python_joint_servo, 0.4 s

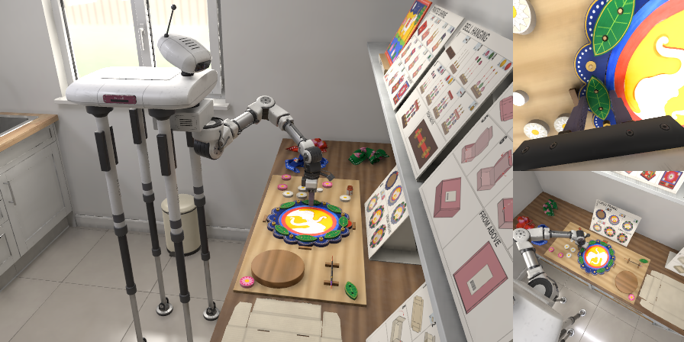R joints -63 105 107 116 -96 -68 -50, 679 67 39, 1 0 -100, 1 -100 0, 39. Torso joints 648. Base. Camera 785 -1657 1005, -18 88 -43, 98 19 -2
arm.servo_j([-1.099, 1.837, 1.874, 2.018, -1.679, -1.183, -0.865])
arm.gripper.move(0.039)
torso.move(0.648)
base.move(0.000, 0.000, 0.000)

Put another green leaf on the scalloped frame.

arm.servo_j([-1.093, 1.837, 1.876, 2.014, -1.682, -1.189, -0.865])
arm.gripper.move(0.052)
